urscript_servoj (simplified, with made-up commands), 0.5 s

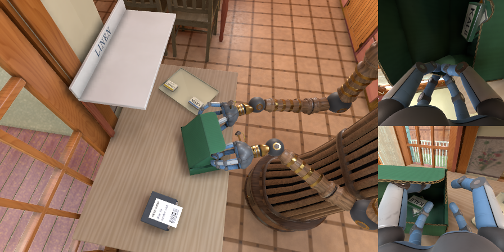R joints -17 -12 8 109 40 -20 94, 697 -96 140, 92 36 -16, 17 -72 -67, 76, tips 0 -49 178, 48 -1 178, 0 47 179, -43 -2 178. L joints -30 -13 -6 109 -75 -54 118, 630 106 139, 95 28 -16, 8 -68 -73, 2, tips 0 11 178, 10 0 177, -2 -11 178, -13 0 178. Torso joints 499. Base. Camera 673 439 1079, 9 -47 -88, -99 -13 -3
right: servoj([-0.2915, -0.2176, 0.1385, 1.9006, 0.6993, -0.3507, 1.6432])
right: rq_move(156)
right: set_thumb([0.000, -0.049, 0.178])
right: set_index([0.048, -0.001, 0.178])
right: set_middle([0.000, 0.047, 0.179])
right: set_ring([-0.043, -0.002, 0.178])
left: servoj([-0.5192, -0.2313, -0.1024, 1.9083, -1.3137, -0.9373, 2.0574])
left: rq_move(252)
left: set_thumb([0.000, 0.011, 0.178])
left: set_index([0.010, 0.000, 0.177])
left: set_middle([-0.002, -0.011, 0.178])
left: set_ring([-0.013, 0.000, 0.178])
set_torso([0.499])
set_base([0.000, 0.000, 0.0000])

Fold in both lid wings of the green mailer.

right: servoj([-0.2249, -0.2509, 0.1334, 2.0354, 0.5701, -0.6374, 1.7770])
right: rq_move(167)
right: set_thumb([0.000, -0.047, 0.179])
right: set_index([0.047, 0.000, 0.179])
right: set_ring([-0.047, 0.001, 0.179])
left: servoj([-0.5196, -0.2315, -0.1023, 1.9075, -1.3166, -0.9354, 2.0586])
left: rq_move(255)
left: set_thumb([-0.006, -0.010, 0.163])
left: set_index([-0.021, -0.001, 0.151])
left: set_middle([0.009, 0.018, 0.157])
left: set_ring([0.013, 0.003, 0.161])
set_base([0.000, 0.000, -0.0002])
